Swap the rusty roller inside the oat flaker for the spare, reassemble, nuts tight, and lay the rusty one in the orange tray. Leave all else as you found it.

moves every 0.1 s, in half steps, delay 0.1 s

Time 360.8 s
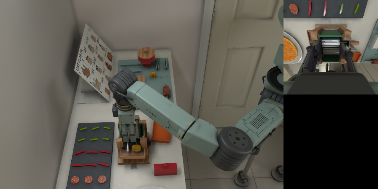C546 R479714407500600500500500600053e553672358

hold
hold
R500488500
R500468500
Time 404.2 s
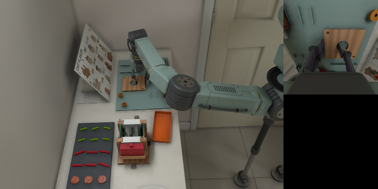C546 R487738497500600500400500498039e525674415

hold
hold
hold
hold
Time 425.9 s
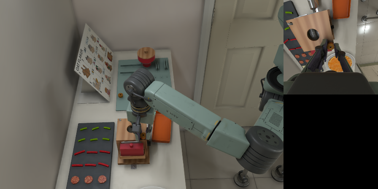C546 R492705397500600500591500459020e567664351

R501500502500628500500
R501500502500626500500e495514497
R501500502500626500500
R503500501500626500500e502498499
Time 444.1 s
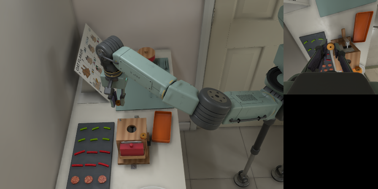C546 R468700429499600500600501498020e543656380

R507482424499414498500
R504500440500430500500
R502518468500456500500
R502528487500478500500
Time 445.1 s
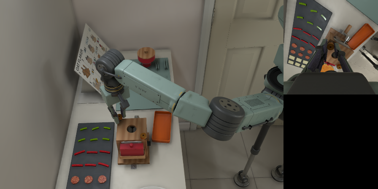C546 R470702416500600500587500549020e548656373

R501510504
R501516502
R500518500
R500512500
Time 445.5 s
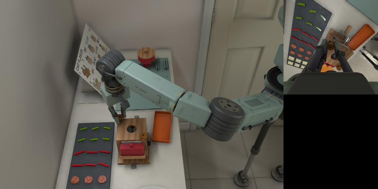C546 R470704417500600500587500548020e547657372

hold
hold
R500502500500550500500
R500502500500600500500
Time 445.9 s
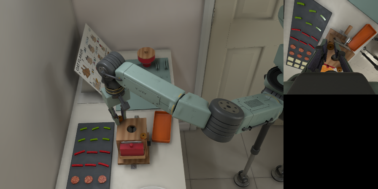C546 R470705417500600500588500547020e547658372

R500502500500626500500
R500502500500626500500
R500502500500630500500
R501502502500628500500
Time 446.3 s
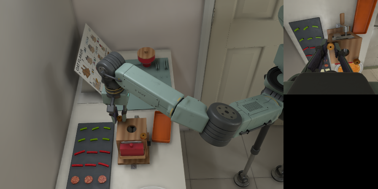C546 R470705417500600500593500463020e546662371

R501502502500626500500
R501502502500626500500
R501502502500630500500
R501502502500628500500
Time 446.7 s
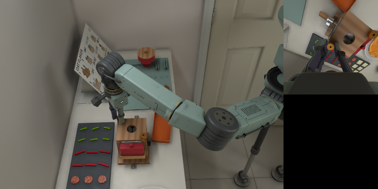C546 R470705417500600500530500405020e544666370

R501502502500630500500
R501502502500628500500
R503502501500630500500e500500500
R503502501500630500500
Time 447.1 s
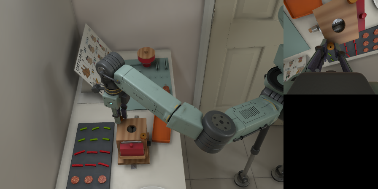C546 R470705417500600500444500417020e543669370

R503502501500628500500
R503500501500628500500e499508498
R503500501500626500500e504492499
R503500501500628500500
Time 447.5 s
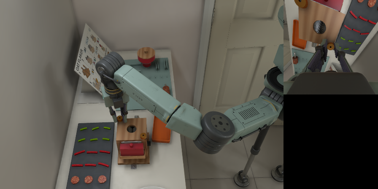C546 R470705417500600500400500493020e543669371

R503500501501626502500
R502500499501614502516e501502497
R502500499500532500500
R500500500500436500500
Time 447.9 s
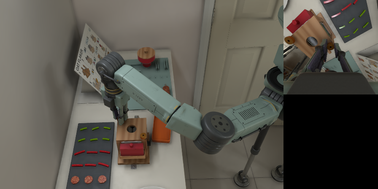C546 R470705417500600500425500566025e543669370

R500500500500386500500
R500500500500376500500
R500500500500372500500
R500500500500372500500
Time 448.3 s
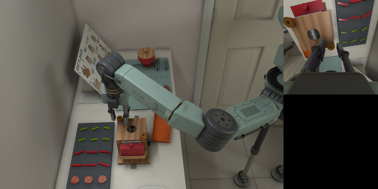C546 R470705417500600500400500495036e544665371

R500500500500372500500
R500498500501372502500
R500500500500372500500
R500500500500372500500
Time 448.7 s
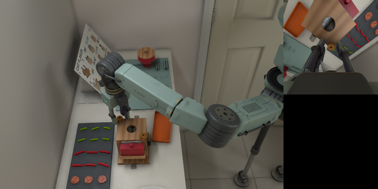C546 R470705417500600500442500419036e546661371

R500500500500374500500e505486503
R500500500500374500500
R500500500500374500500e503492501
R500498500500372500500e499504498
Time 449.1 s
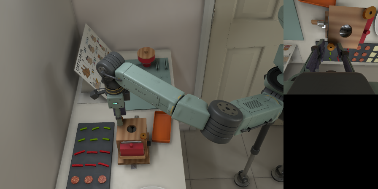C546 R470705417500600500527500404036e547658372

R500500500500372500500
R499502498500374500500e500502500
R500498500500372500500e498502501
R500500500500372500464
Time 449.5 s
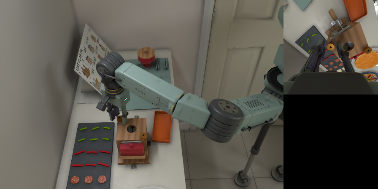C546 R470705417500600500592500460036e547658372

R500500500500370500500e499502498
R500500500500382500500
R500502500500424500500
hold
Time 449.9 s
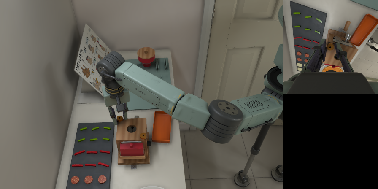C546 R470705417500600500590500544021e547657372

hold
hold
hold
hold
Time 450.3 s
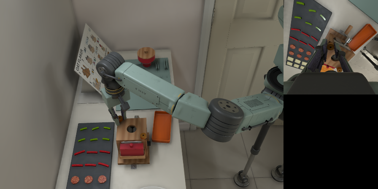C546 R470705417500600500587500549020e547657372

hold
R500498500500548500500
R500498500500598500500
R500498500500624500500e489532493
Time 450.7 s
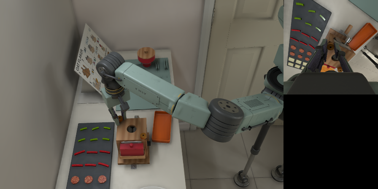C546 R470705417500600500596500529020e547659372

R500498500500628500500
R501498502500628500500
R501498502500630500500
R501498502500626500500
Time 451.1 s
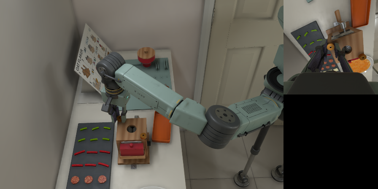C546 R470705417500600500583500444020e545664371

R501498502500628500500
R501498502500628500500
R501498502500628500500
R501498502500628500500
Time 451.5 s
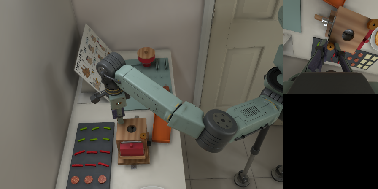C546 R470705417500600500506500400020e544668370

R503498501500626500500e498502501
R503498501500626500500e501492502
R503498501498628501500
R503498501498626501500
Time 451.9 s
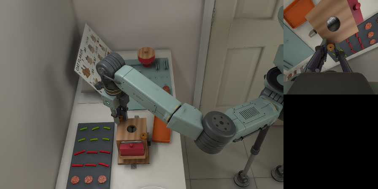C546 R470705417500600500427500432020e543669370

R503498501500628500500e500500500
R503498501500626500500e503490501
R502498499500626500500
R502498499500628500500
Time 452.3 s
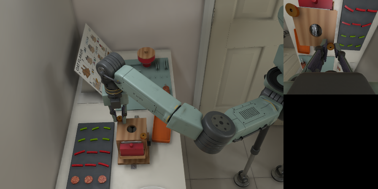C546 R470705417500600500401500515020e543669370

R502498499500612500516e501502497
R502498499500528500500
R502498499500434500500
R500502500500384500500
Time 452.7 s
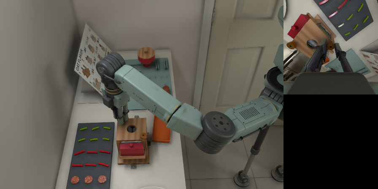C546 R470705417500600500418500557031e544668370

R500500500500374500500
R500498500500372500500
R500500500500372500500
R500500500500372500500
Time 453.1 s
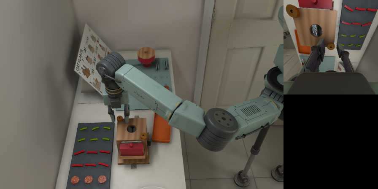C546 R470705417500600500404500473036e545664371

R500500500500372500500
R500500500500374500500
R500500500500374500500
R500500500500370500500
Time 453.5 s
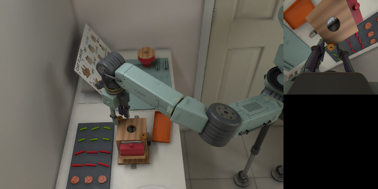C546 R470705417500600500462500408036e546660372

R500498500500374500500e503494501
R500498500500374500500
R500502500500374500500e499508496
R500500500501372502500
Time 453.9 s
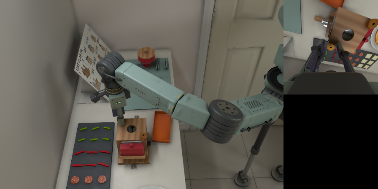C546 R470705417500600500547500412036e547658372

R500502500500372500500e499506498
R499498498500374500500e498504501
R500500500500372500464
R500500500500372500500
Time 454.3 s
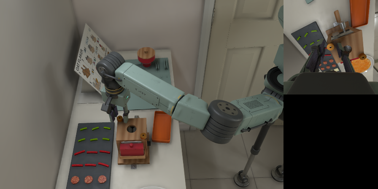C546 R470705417500600500598500482036e547658372

R500498500500380500500
R500500500500424500500
R500500500
R500500500500494500500
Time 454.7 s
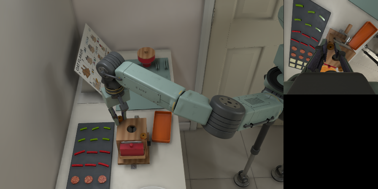C546 R470705417500600500588500548021e548655373

hold
hold
R500500500500552500500
R500500500500602500500
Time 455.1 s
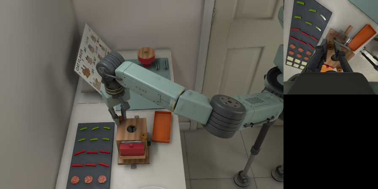C546 R470705417500600500588500548020e548655373

R500500500500626500500
R501500502500624500500
R501500502500626500500
R501500502500626500500
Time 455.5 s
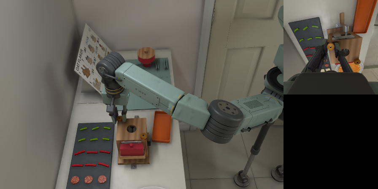C546 R470705417500600500593500463020e546660371

R501500502500628500500
R501500502500628500500
R501500502499628498500
R501500502499628498500
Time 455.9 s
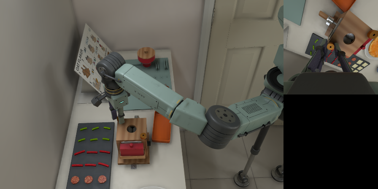C546 R470705417500600500529500404020e545665371

R503500501500626500500
R503500501500626500500
R503500501500626500500
R503500501500626500500
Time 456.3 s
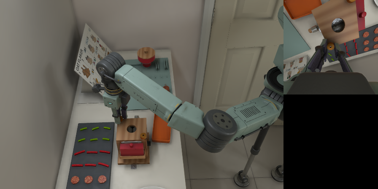C546 R470705417500600500444500417020e543668370

R503500501500628500500e497496503
R503500501498626501500
R503500501498626501500
R502500499500626500500
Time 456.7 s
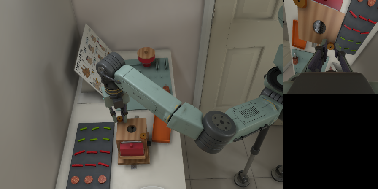C546 R470705417500600500400500492020e543669370

R502500499500628500500e504492499
R502500499500610500516
R502498499500528500500
R502498499500438500500
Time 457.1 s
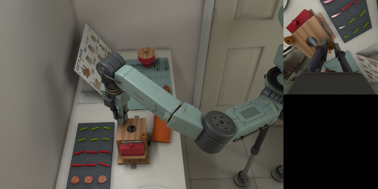C546 R470705417500600500425500566023e543669370

R500500500500384500500
R500500500500372500500
R500500500500372500500
R500500500500374500500
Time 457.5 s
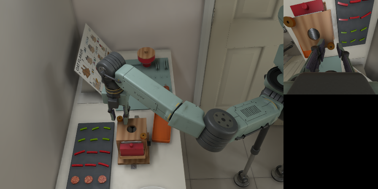C546 R470705417500600500400500495036e545665370

R500500500500372500500
R500500500500374500500
R500500500502374499500
R500500500502374499500
